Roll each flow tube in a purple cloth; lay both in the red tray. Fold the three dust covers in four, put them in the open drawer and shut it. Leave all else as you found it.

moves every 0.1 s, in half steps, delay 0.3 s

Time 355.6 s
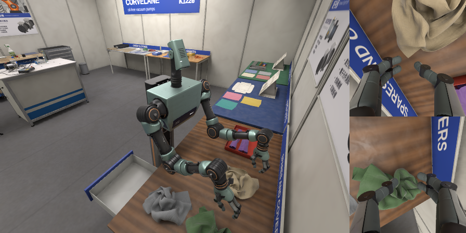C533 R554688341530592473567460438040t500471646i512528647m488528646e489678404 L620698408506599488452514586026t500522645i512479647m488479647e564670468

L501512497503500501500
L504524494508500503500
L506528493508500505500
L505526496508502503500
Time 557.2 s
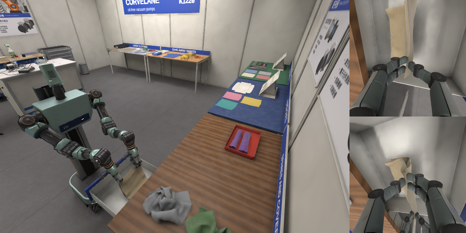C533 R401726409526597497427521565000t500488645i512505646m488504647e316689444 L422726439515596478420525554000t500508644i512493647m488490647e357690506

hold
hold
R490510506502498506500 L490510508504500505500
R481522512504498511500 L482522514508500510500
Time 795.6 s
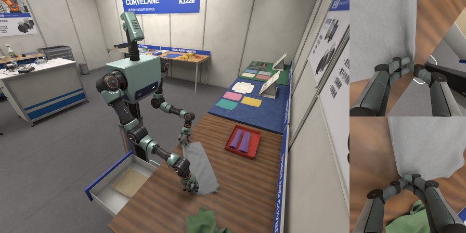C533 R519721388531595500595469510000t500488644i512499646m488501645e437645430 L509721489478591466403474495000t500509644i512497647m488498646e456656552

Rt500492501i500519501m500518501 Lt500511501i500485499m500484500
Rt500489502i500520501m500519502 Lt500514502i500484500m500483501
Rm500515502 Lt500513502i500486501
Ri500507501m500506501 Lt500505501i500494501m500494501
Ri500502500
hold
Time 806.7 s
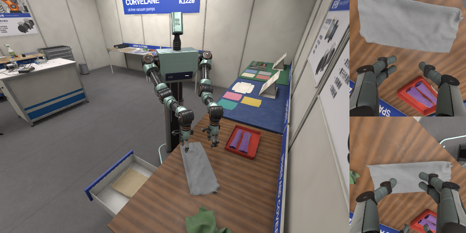C533 R509676435500600500489500599047t500468646i512531646m488531647e475620507 L553676444500600500478500598047t500532646i512469647m488468647e550620524

hold
hold
hold
hold
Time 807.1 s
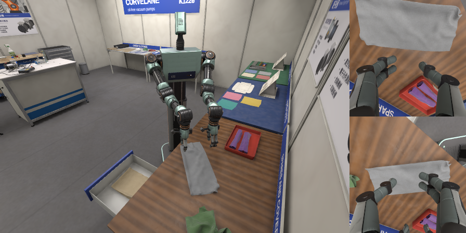C533 R507676437500600500493500600047t500468646i512531646m488531647e478620511 L552676445500600500482500598047t500532646i512469647m488468647e554620525

hold
hold
R500500504 L500502504
R497510503e498506494 L499510503e502506495
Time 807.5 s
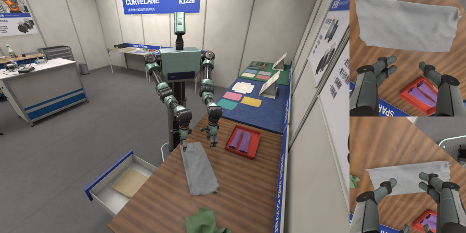C533 R507676437500600500493500600047t500468646i512531646m488531647e478620511 L551676445500600500482500598047t500532646i512469647m488468647e553620525

R497524503e500520494 L499522503e502522495
R499536503e500532494 L499534503e502532495
R501544502e498536494 L501544502e503536497
R501550502e498536494 L501550504e503538497
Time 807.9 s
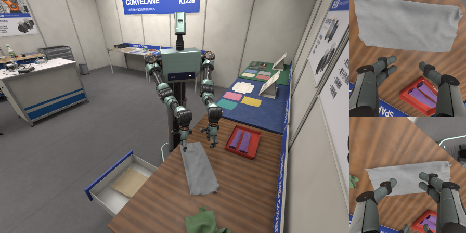C533 R507678437500600500493500600047t500468646i512531646m488531647e478621512 L551678445500600500482500598047t500532646i512469647m488468647e553621525

R499544503e498534494 L501544504e503536497
R498538505e499536496 L500538504e503534497
R498536505e499534496 L500536504e502534495
R499538503e500532494 L500538504e502532495
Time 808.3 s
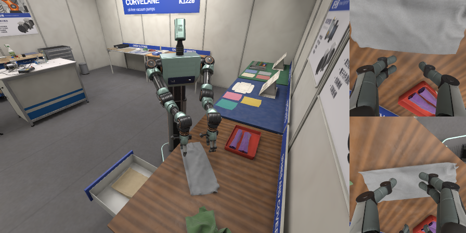C533 R507689437500600500493500600047t500468646i512531646m488531647e478630511 L551689445500600500482500598047t500532646i512469647m488468647e554630525

R501536502e500532494 L499536503e502534495
R499536503e500536496 L501538502e502534495
R500538504e499536496 L499538503e502536495
R500538504e499534496 L500538504e503534497
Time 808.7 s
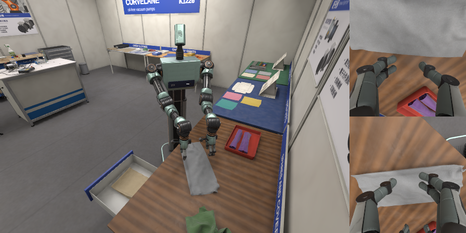C533 R507698437500600500493500600047t500468646i512531646m488531647e478639511 L551698445500600500482500598047t500532646i512469647m488468647e554638525

R499534503e500532496 L500534504e503534497
R499534503e500532494 L501534502e502534495
R499536503e500534496 L499536503e502534495
R499532503e500534496 L500532504e503534497
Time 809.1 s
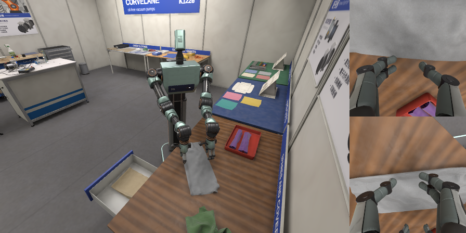C533 R507707437500600500493500600047t500468646i512531646m488531647e478648511 L551707445500600500482500598047t500532646i512469647m488468647e554647525

R499522503e500530496 L500522504e501530497
R500508504e500514496 Le502514495
hold
hold
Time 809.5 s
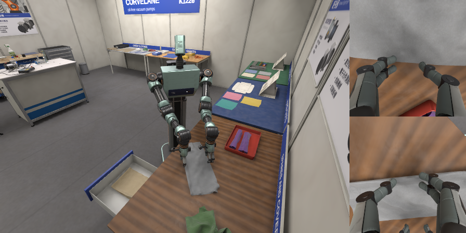C533 R507715437500600500493500600047t500468646i512531646m488531647e478657511 L551714445500600500482500598047t500532646i512469647m488468647e554656525

hold
hold
R503506503500498500500 L494508500500502500500
R508512505500496500500 L488514496500504500500
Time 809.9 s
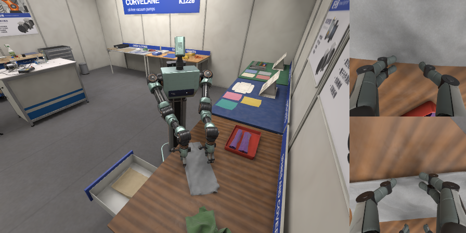C533 R507715437500600500493500600047t500468646i512531646m488531647e478659511 L551715445500600500482500598047t500532646i512469647m488468647e553659525

R512514508500496500500 L483514496500504500500
R512512508498496501500 L484514498500504500500
R510514509498496501500 L484514498500506500500
R510514509500496500500 L485514499
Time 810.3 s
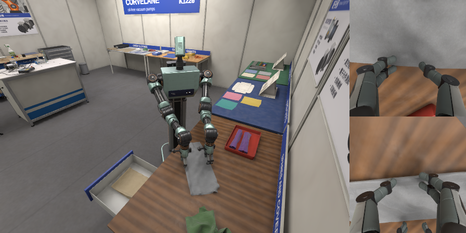C533 R508717437500600501491499600047t500468646i512531646m488531647e478659511 L550717444500600500484500599047t500532646i512469647m488468647e553657524

R507512506 L491512499498502501500
R503508501 L499510503
R499508503 L501508504
R500508504 L500508504
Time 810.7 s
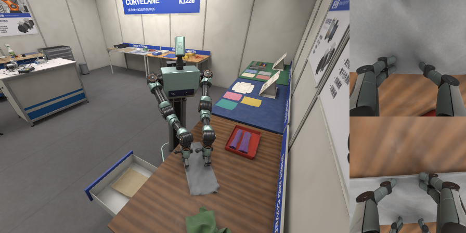C533 R511720438500600500488500599047t500468646i512531646m488531647e480659512 L546721443500600500487500599047t500532646i512469647m488468647e552654522

R500506504 L500504504
hold
hold
R499502503
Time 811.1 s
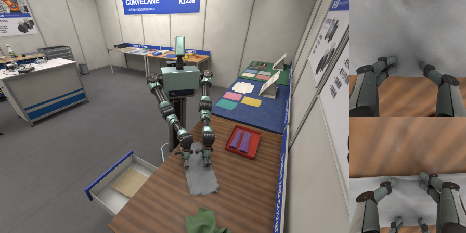C533 R511723438500600500488500599046t500468646i512531646m488531647e480658512 L546723442500600500487500599047t500533646i512469647m488469647e553653522

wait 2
Rt500505500i500496501m500495500 L500504504t500495500i500505500m500505500
Ri500496500
Rt500505500i500495500m500495500 Lt500495500i500505500m500505500
R499502503t500505500i500495500m500495500 Lt500495500i500505500m500505500
Rt500505500i500495500m500495500 Lt500495500i500505500m500505500
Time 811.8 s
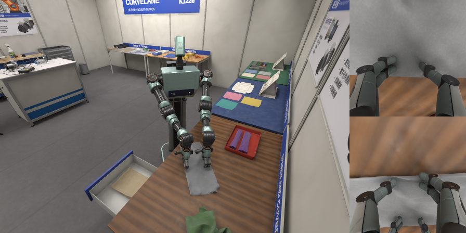C533 R511723438500600500488500599045t500468646i512531646m488531647e480658512 L546723442500600499487501599046t500532646i512470647m488469647e553653521

Rt500505500i500495500m500495500 Lt500495500i500505500m500505500
Rt500505500i500495500m500495500 Lt500494500i500506500m500505500
Rt500505500i500495500m500494500 Lt500494500i500506500m500505500
Rt500505500i500495500 Lt500494500i500506500m500505500
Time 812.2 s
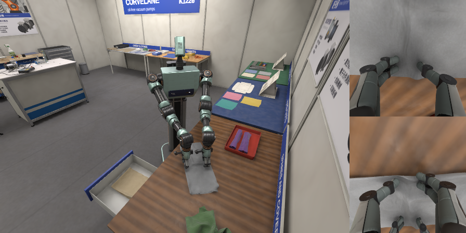C533 R511723438500600500488500599034t500475646i512525647m488526647e480658511 L546723442500600500487500599035t500527646i512475647m488474646e553652521

Rt500506500i500495500m500494500 Lt500494500i500506500m500505500
Rt500506500i500495500m500494500 Lt500494500i500506500m500505500
R497504503t500506499i500495500m500494499 Lt500494500i500506500m500505500
Rt500506499i500495500m500493499 Lt500494499i500506499m500505500
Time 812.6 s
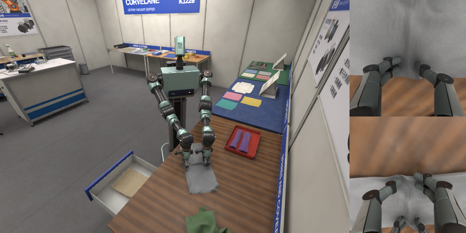C533 R511723438500600500488500599024t500479646i512519647m488522647e480658511 L546723442500600500487500599025t500522646i512480647m488479647e553652521

R498504501503498501500t500506499i500495500 Lt500493499i500506499m500505500
Ri500495500m500494500 L503506507499500498500t500494500i500506500m500505500
Rt500505500i500495500m500495500 Lt500494500m500505500
Rt500505500i500494500m500495500 L501506508t500494500i500506500m500505500
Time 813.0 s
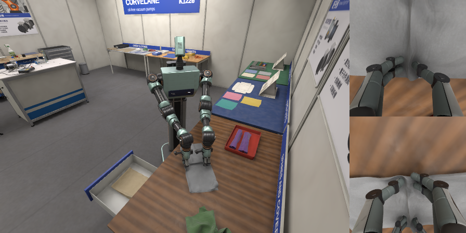C533 R511723438500600500488500599014t500484646i512513647m488518647e479658512 L546722442500600499487501599014t500516646i512485647m488484647e553652521

R498504505t500505500i500494500m500494500 Lt500494499i500506499m500505500
Rt500500499i500493499m500494499 Lt500493499i500507499m500506499
Ri500492499m500493500 Lt500498499i500507499m500506499
Rm500493499 Lt500499499i500502499m500507499
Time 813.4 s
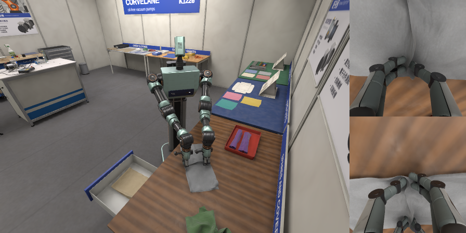C533 R511723438500600501487499599006t500489646i512510648m488513647e479657510 L546722442500600498487502599004t500510646i512489647m488489647e552654522

Ri500494499
Rt500510496i500491495m500492496 Lm500506499
Rt500520491i500484491m500486493 Lt500494498i500506498m500505498
Rt500527485i500479487m500480489 Lt500484492i500513494m500512494
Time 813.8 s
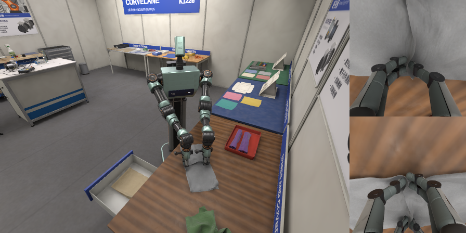C533 R511723439500600501487499599002t500487646i512504648m488508647e479657511 L546722442500600498487502599001t500510646i512491648m488493647e552654522

Lt500476486i500519491m500518490
Lt500474484i500520490m500520489
Rt500524487
hold
hold
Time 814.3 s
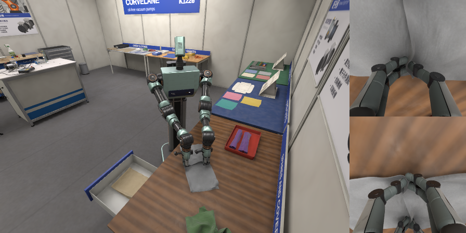C533 R511723438500600501487499599000t500490644i512503647m488505645e479657511 L546722442500600498487502599000t500508645i512493646m488495646e552654522

R497500503 L503504507
R497490503e499484496 L503492507e504484499
R497472503500502500500e499466496 L502476506e503466497
R499454503e499456496 L500458506e503456497
R498444505e501454497 L500444506e502456499
R498446505e500452496 L498446507e501454497
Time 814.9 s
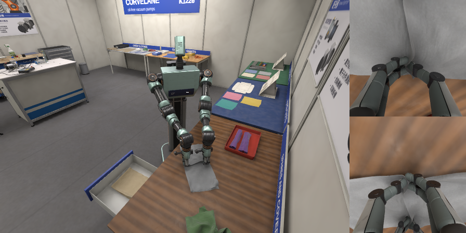C533 R511721438500600501487499599000t500490644i512503647m488505645e479656511 L546721442500600499487501599000t500507645i512494646m488496646e552653522

R500456504e500452494 L500454504e503452497
R499460503e500452494 L501458504e504452494
R499460503e500452494 L501460502e504452494
R499468503e498452494 L500470504e504452494
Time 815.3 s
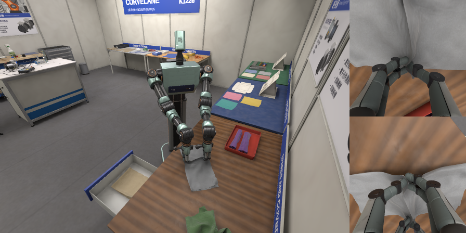C533 R511710438500600501488499599000t500490644i512503647m488505645e480648511 L546711443500600499487501599000t500507645i512494646m488496646e552645523

Re497464493 L500484504e504464494
hold
hold
L501496504
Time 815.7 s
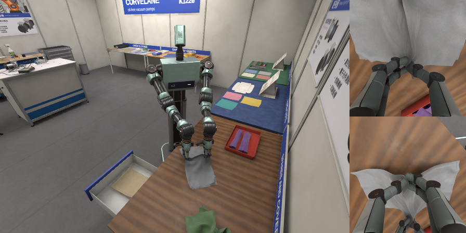C533 R511703438500600501488499599000t500490644i512503647m488505645e479639511 L546704443501600499487501599000t500507645i512494646m488496646e552636522

hold
hold
hold
hold
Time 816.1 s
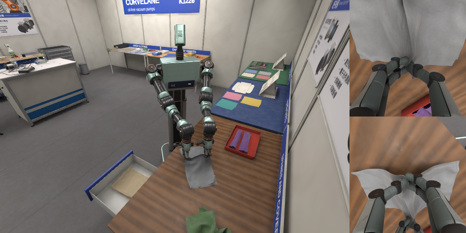C533 R511704438500600501488499599000t500490644i512503647m488505645e479637511 L546704442500600499487501599000t500507645i512494646m488496646e552634522

R500496504 L500496504
R500488504e500484494 L500490504e503486497
R499476503e500472494 L500476504e503474497
R497464503e500460494 L500464504e502460495
R498454505e499454496 L500454504e503454497
R498446505e500454496 L500446506e501454497
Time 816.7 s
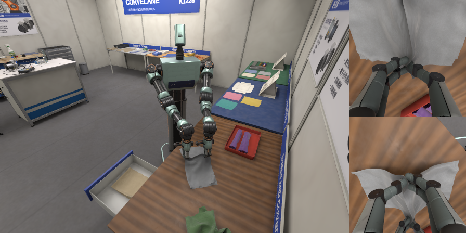C533 R511703438500600501488499599000t500490644i512503647m488505645e479637511 L546703443501600499487501599000t500507645i512494646m488496646e552634522

R500448504e500452496 L500446506e501456497
R500454504e500452494 L500452504e503452497
R500458504e500452494 L500458504e504452494
R499462503e500452494 L500462504e504452494
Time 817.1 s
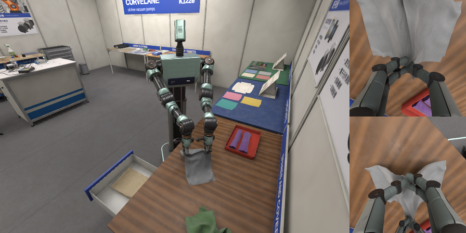C533 R511694438500600501488499599000t500490644i512503647m488505645e479629511 L546694443501600499487501599000t500507645i512494646m488496646e552626523

R499460503e498452494 L500460504e504452494
R497458503e498454494 L501458504e505454496
R498456505e499454496 L501456504e505454496
R498458505e500454494 L500458506e505454496
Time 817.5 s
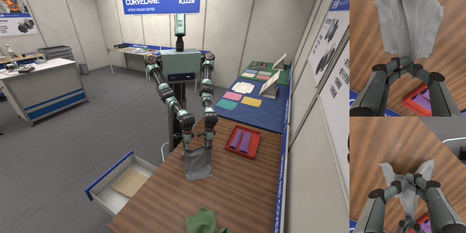C533 R511684438500600501488499599000t500490644i512503647m488505645e480620511 L546684443501600499487501599000t500507645i512494646m488496646e552617523

R500458504e500452494 L500458506e503454497
R500456504e500452494 L500456504e502452495
R500460504e500452494 L500458504e504452494
R498462505e500452494 L500460504e504452494
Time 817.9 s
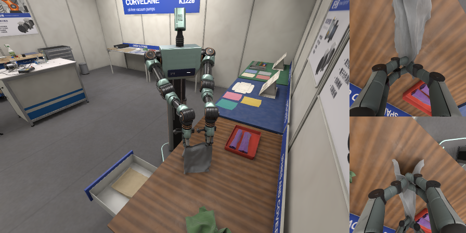C533 R511675438500600501488499599000t500490644i512503647m488505645e480612511 L546676443500600499487501599000t500507645i512494646m488496646e552609523

R497466503e497450493 L500466504e506448493
R499478503e497458493 L500478504e506458493
hold
hold
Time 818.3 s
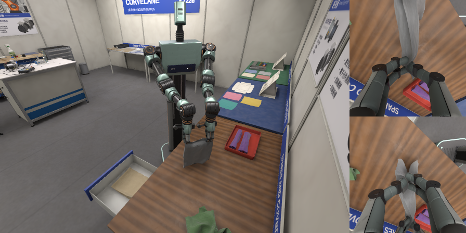C533 R511667438500600501488499599000t500490644i512503647m488505645e480603511 L546667443500600499487501599000t500507645i512494646m488496646e552600523

hold
hold
R498494505
hold
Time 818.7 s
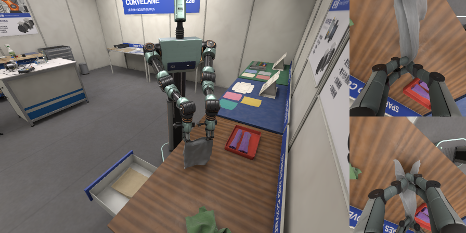C533 R511665438500600501488499599000t500490644i512503647m488505645e479599511 L546665443500600499487501599000t500507645i512494646m488496646e552595522

hold
hold
hold
hold
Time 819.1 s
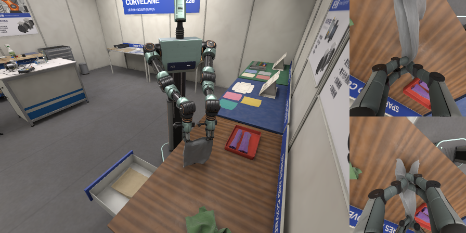C533 R511664438500600501488499599000t500490644i512503647m488505645e479599511 L546665442501600499487501599000t500507645i512494646m488496646e552595522

B500498501
B499494502
B497490505
B496485507
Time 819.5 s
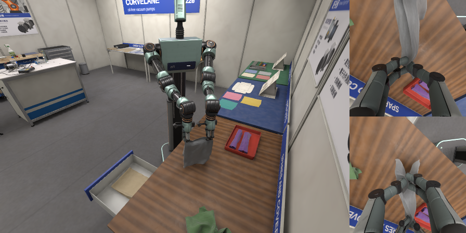C533 R511664438500600501488499599000t500490644i512503647m488505645e479599511 L546665442501600499487501599000t500507645i512494646m488496646e552595522

B495480509
B494475511
B492471514
L498496505 B491467516
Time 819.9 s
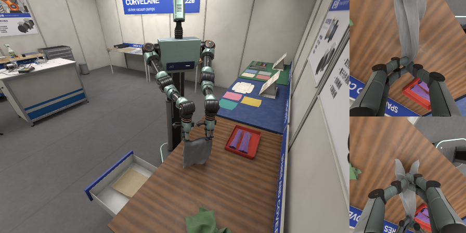C533 R509664438500600501487499599000t500490644i512503647m488505645e476599511 L545665443500600499486501599000t500507645i512494646m488496646e549595523

B491462518
B490459519
B489455521
B488451523
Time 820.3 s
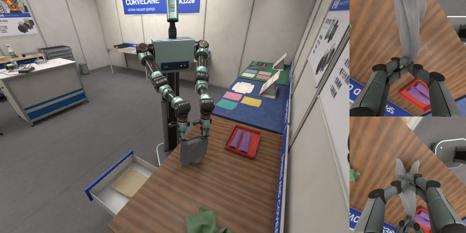C533 R503665440500600501483499598000t500490644i512503647m488505645e467599511 L538665446500600499482501598000t500507645i512494646m488496646e539596526

B488447525
B487445526
B486442527
B485438529
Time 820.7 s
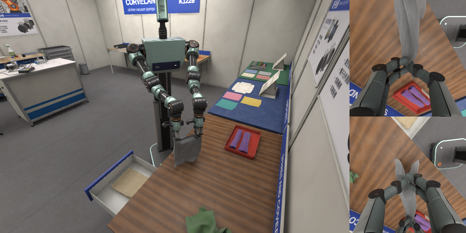C533 R493664441500600501476499597000t500490644i512503647m488505645e452599510 L527665450500600499476501597000t500507645i512494646m488496646e524596530

Rm500483491 B485437530
B485434531
B484432532
B484430533
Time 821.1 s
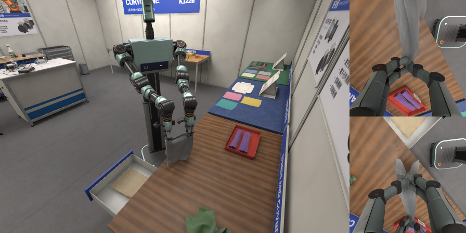C533 R480664442500600501468499595000t500491644i512503647m488505645e434599507 L513665454501600499468501595000t500507645i512494646m488496646e503596533

B483429533
B484430533
B484430533
B483428534
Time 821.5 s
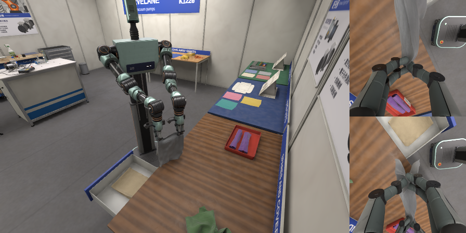C533 R465664442499600501459499591000t500491644i512503647m488505645e412599502 L497665457501600499458501591000t500507645i512494646m488496646e479595535

B483429533
B483428534
B484429534
B484430533
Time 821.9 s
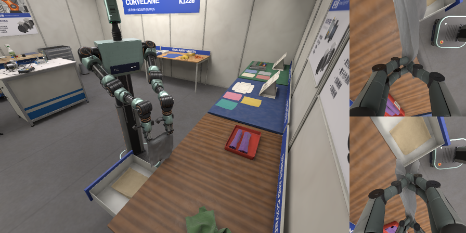C533 R448664440500600501450499587000t500491644i512503647m488505645e391599494 L479665458501600499449501586000t500507645i512494646m488496646e453595533

B484431532
B484433531
B485436530
B486438529
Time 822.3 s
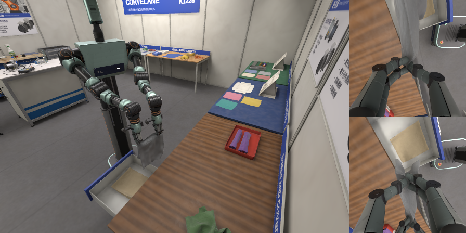C533 R433664436500600501441499581000t500491644i512503647m488505645e370599485 L461665457501600499441501581000t500507645i512494646m488496646e428595530

B486441528
B486445526
B487447525
B488450524
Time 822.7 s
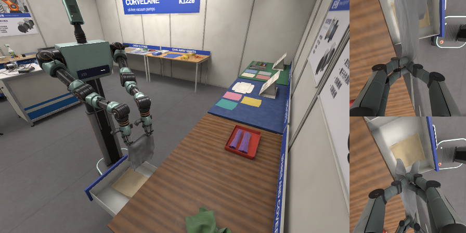C533 R419664431499600501434499575000t500491644i512503647m488505645e352599474 L445665455501600500433501575000t500507645i512494646m488496646e405595524

B489453522
B490458520
B491462518
B491466516
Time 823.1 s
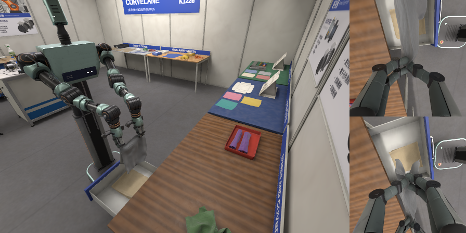C533 R408664427499600501428499570000t500491644i512503647m488505645e337599463 L432665452501600500428501569000t500507645i512494646m488497646e387595518

B492470514
B493474513
B495479510
B496483507
